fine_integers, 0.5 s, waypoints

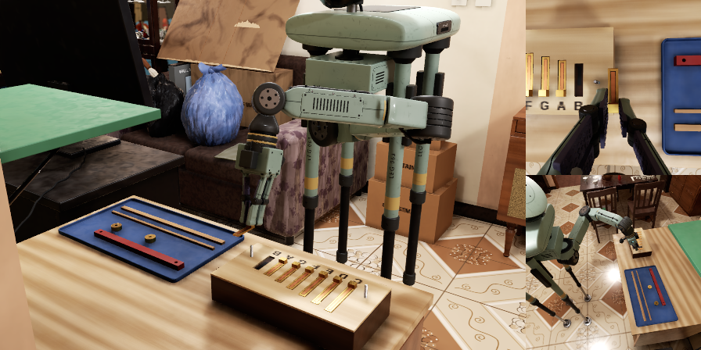R 704 66 134, 35 6 -94, 0 -100 -6, 13. Base. Camera 1513 684 612, -76 -55 -35, -59 81 0
70423,6567,13424,-30344,187,-5415,1296,0,0,0

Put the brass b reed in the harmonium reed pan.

72358,12980,10754,-30246,129,-5434,16,-32,-38,4
